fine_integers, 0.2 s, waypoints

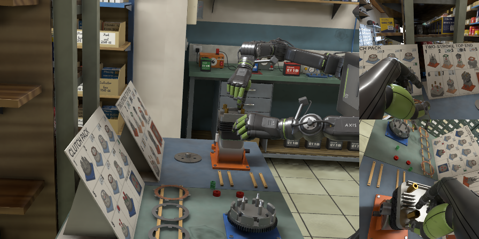R 500 -36 226, 1 0 -100, 41 91 0, 10, tips 15 29 124, 15 65 126, 7 43 72, -10 40 65, -22 40 58. L 539 305 216, 46 -63 -63, -86 -15 -48, 15, tips 15 -26 124, 15 -68 125, 6 -43 74, -10 -40 66, -21 -39 60. Base. Camera 733 1591 611, 0 -96 -27, -100 -1 5
49951,-3555,22643,6578,30571,-27,1036,1483,2879,12428,1504,6524,12551,660,4304,7233,-978,4032,6525,-2181,3995,5811,53916,30474,21600,19020,-19655,13003,1518,1482,-2558,12437,1512,-6835,12539,612,-4317,7393,-972,-4001,6558,-2140,-3909,5966,0,0,0

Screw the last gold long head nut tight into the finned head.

49878,-3538,22536,623,31275,1,1011,1470,2911,12421,1488,6491,12546,658,4317,7410,-984,4001,6573,-2082,3993,5897,53916,30443,21607,19022,-19660,13000,1536,1516,-2528,12471,1474,-6864,12531,607,-4318,7374,-974,-4004,6572,-2096,-3919,5912,-1,-1,-3
